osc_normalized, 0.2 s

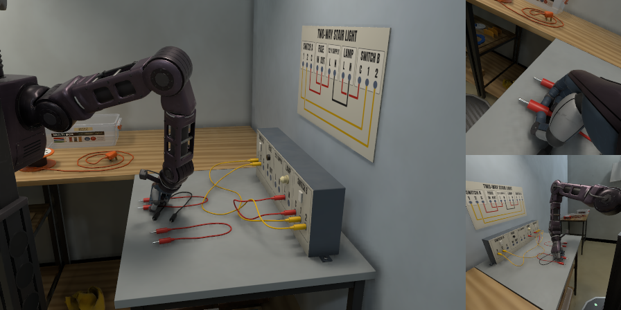R 168 -335 799, -14 35 -93, 93 37 0, 2, tips 15 27 89, 16 47 90, 6 37 60, -8 34 54, -18 33 49. Base. Camera -782 -731 1309, 93 15 -32, 16 -99 0

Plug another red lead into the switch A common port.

[0.003, 0.001, 0.039, 0.000, 0.000, 0.000, 1.00, 0.001, 0.015, -0.007, 0.001, -0.011, -0.005, 0.000, 0.000, -0.011, 0.000, 0.000, 0.000, 0.006, 0.000, -0.006, 0.000, 0.000, 0.000]
